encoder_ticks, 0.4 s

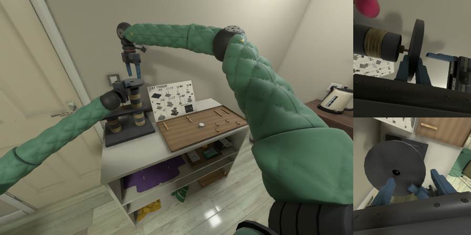R joints 115 22 -104 71 -67 93 106, 925 -74 1270, 0 0 -100, -87 -50 0, 78. L joints 66 32 -62 110 4 -48 -28, 908 -25 1215, 90 -43 -1, 0 0 100, 15. Torso joints 691. Base. Head -22 34. Camera 149 -33 1468, 76 -31 -57, -38 -93 0
3352,2299,860,2854,1282,3105,3259,78,2799,2407,1343,3295,2090,1502,1734,15,691,0,0,2048,1795,2436

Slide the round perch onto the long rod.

3359,2294,864,2841,1286,3117,3254,78,2790,2406,1344,3294,2078,1507,1737,0,691,0,0,2048,1797,2436
